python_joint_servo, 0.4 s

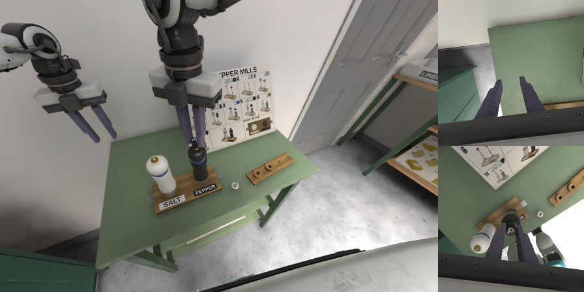R joints 140 3 -129 89 -34 69 88, 429 -13 206, 0 1 -100, -54 -84 0, 23. L joints 108 34 -110 65 -73 89 -140, 580 280 141, 0 0 -100, 21 -98 0, 40. Torso joints 360. Base. Camera 148 -17 470, 68 -14 -72, -21 -98 0
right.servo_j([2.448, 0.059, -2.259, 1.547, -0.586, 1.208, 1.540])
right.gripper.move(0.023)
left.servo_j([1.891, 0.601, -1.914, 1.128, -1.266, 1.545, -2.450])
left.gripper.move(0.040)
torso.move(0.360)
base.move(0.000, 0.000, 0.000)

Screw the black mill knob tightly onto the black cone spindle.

right.servo_j([2.467, 0.044, -2.282, 1.552, -0.560, 1.191, 2.311])
right.gripper.move(0.017)
left.servo_j([1.891, 0.601, -1.914, 1.128, -1.265, 1.546, -2.451])
